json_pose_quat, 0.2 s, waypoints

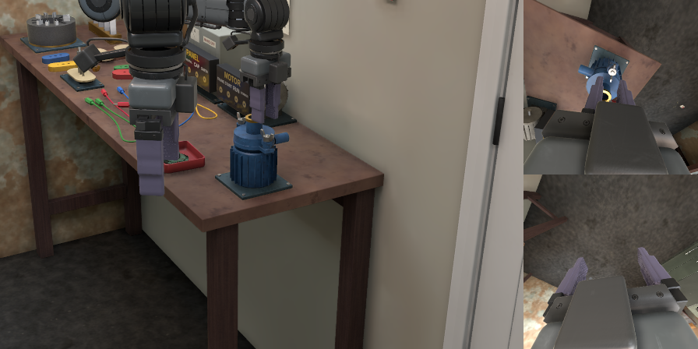R 363 -552 1175, 0 0 -100, 0 -100 0, 94. L 446 119 993, 0 0 -100, -67 -74 0, 28. Base. Camera 557 -1520 1622, -6 90 -42, 100 8 1
{"right": {"position": [0.363, -0.552, 1.175], "rotation": [0.000, 1.000, 0.000, 0.000], "gripper": 0.094}, "left": {"position": [0.446, 0.119, 0.993], "rotation": [0.002, 0.933, -0.360, 0.000], "gripper": 0.028}, "base": [0.000, 0.000, 0.000]}

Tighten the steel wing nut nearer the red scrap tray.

{"left": {"position": [0.437, 0.132, 0.997], "rotation": [0.001, 0.992, -0.122, -0.002]}}
